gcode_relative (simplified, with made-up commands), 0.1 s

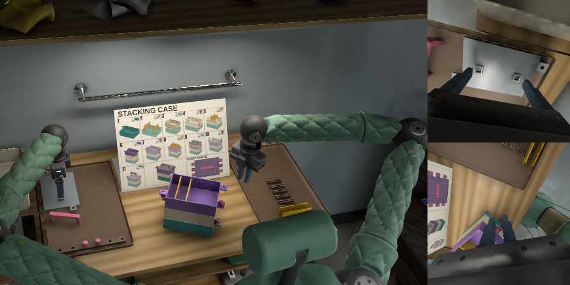R 590 -101 196, 0 0 -100, -82 -58 0, 16. L 831 488 46, 0 0 -100, 100 3 0, 109. Camera -627 538 1455, 71 -30 -64, -30 -95 11

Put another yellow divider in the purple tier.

T1 G91 G1 X-3.7 Y-29.4 Z-3.9 A0.0 B0.1 C-4.5 S15.8
T2 G91 G1 X0.0 Y-0.1 Z0.0
